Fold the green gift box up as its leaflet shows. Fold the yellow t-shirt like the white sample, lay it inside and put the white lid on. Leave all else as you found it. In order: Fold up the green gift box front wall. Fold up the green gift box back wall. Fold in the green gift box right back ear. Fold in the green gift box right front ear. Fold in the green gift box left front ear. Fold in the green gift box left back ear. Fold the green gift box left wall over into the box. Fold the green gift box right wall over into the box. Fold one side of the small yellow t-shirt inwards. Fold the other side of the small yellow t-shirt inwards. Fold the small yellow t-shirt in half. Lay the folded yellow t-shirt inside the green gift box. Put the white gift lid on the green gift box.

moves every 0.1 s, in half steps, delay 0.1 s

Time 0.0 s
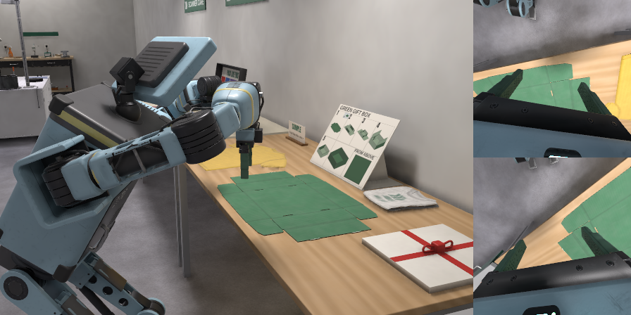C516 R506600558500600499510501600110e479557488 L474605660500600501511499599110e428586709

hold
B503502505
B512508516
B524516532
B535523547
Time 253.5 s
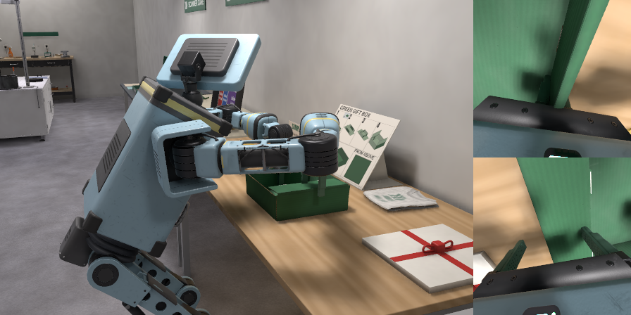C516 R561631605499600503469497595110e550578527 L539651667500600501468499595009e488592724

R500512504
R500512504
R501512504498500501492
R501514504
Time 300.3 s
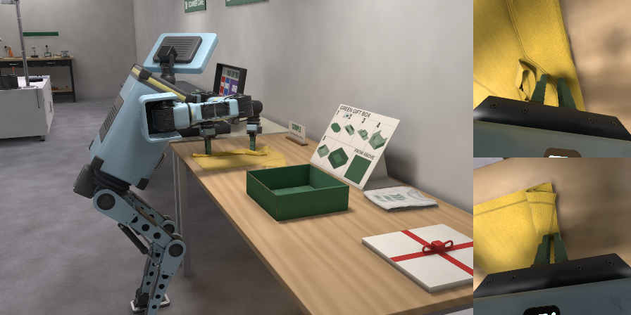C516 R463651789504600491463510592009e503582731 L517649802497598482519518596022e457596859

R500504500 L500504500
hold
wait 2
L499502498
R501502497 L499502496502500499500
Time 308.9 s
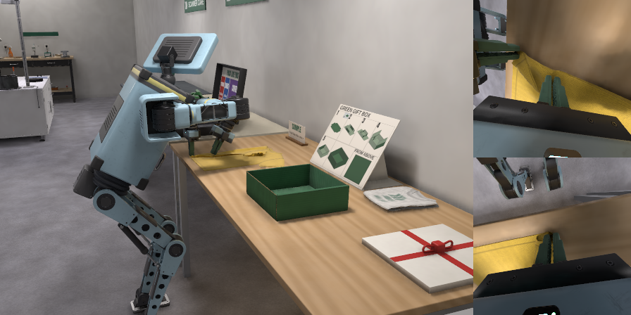C516 R442651789500600500463500593006e499585738 L468649791456588484582547533005e451607865

R506498521
R514500516
R519502512
R518500502
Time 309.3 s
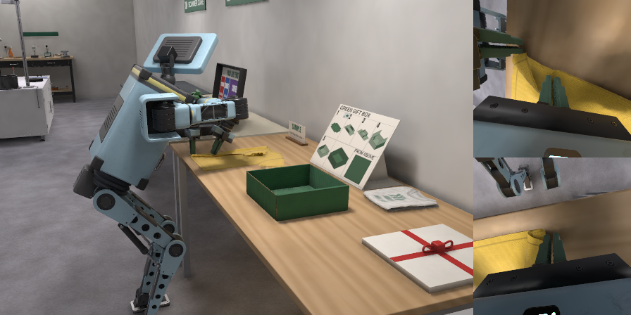C516 R445651792500600500462500593006e499585739 L468649791456588484582547533005e451607865

R515500490
R513500482
R511500477
R509500473
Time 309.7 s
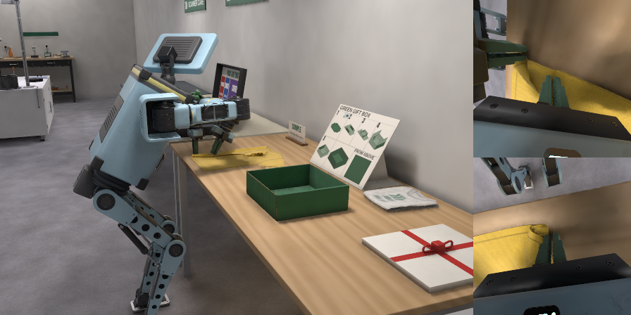C516 R447651790500600500462500593006e501585736 L468649791456588484582547533005e451607865

R509500473
R509498473
R507498474e512490476
R505498475
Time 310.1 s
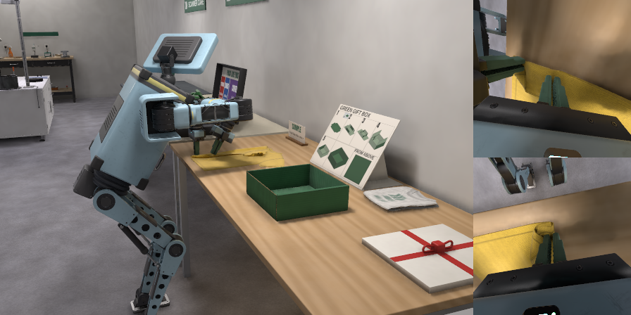C516 R449650783500600500462500593006e504584730 L468649791456588484582547533005e451607865

R507498474
R507498474
R507498474
R505500473
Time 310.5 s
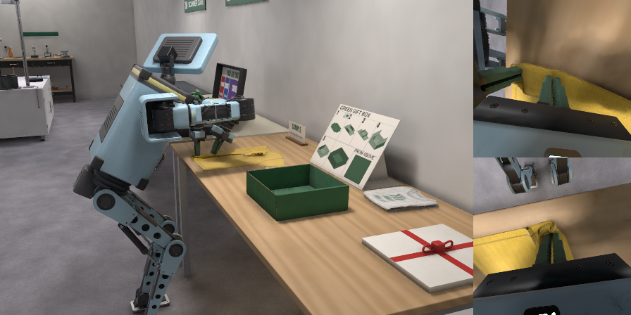C516 R451650778500600500462500593006e505584726 L468649791456588484582547533005e451607865

R505500473
R505500473
R507500472
R507502474
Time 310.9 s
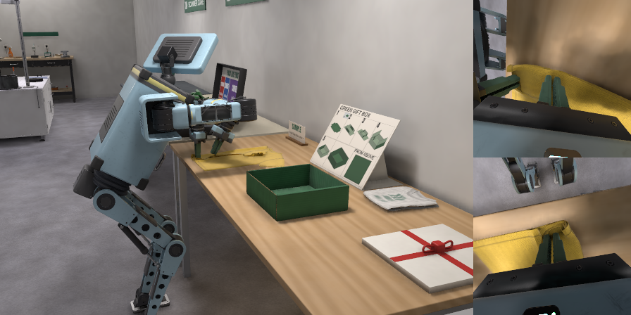C516 R452650772500600500463500593006e507584721 L468649791456588484582547533005e451607865

R507502474
R505500475
R505500479
R505502483
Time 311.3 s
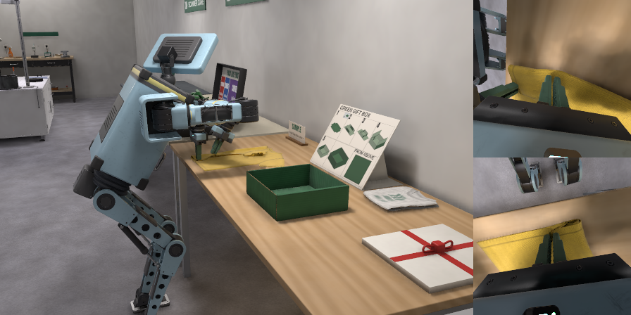C516 R453650766500600500462500593006e509584714 L468649791456588484582547533005e451607865

R504502488
hold
hold
hold
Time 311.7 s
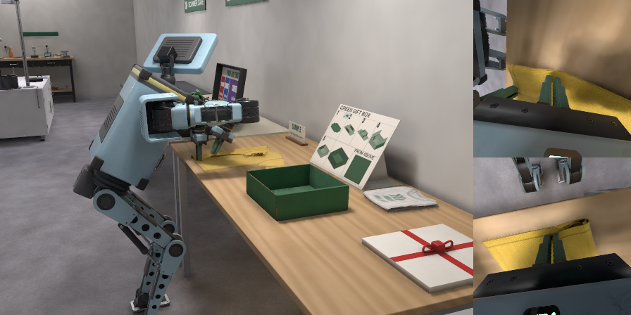C516 R454650764500600500462500593006e509584712 L468649791456588484582547533005e451607865

R500478500500502500500 L500484500500500500531
R504460494500500500530e500468489 L500466500
R521460477500492500500 L500454496502500499500
R540470458500484500500 L502454489503500497500
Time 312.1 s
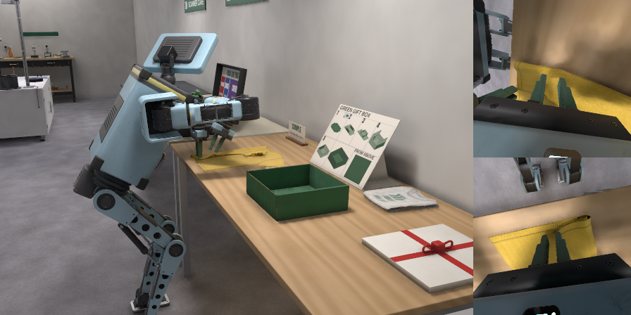C516 R455644762500600500461500592029e510579708 L468643791456588485582547533036e452603865

R554482444500478500500 L504468477504502488500
R560488437500476500500 L507486467507502478500
R561492435500474500500 L507498461510500475500
R562492437500474500500 L506504457509500473500
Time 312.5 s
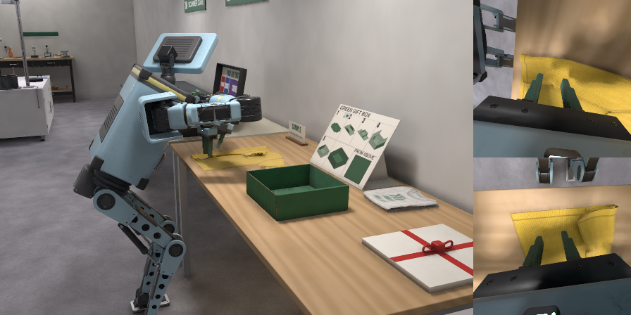C516 R468640749500600500445500583036e510578684 L469639784469594490588533535036e456599860

R566492441500474500500e477496393 L507504457509500473500
R570492448499474498500e473498405 L508504459509500473500
R575494460499474498500e473500422 L507504457509500473500e525478463
R578496469500472500500e475502439 L509504454507500474500
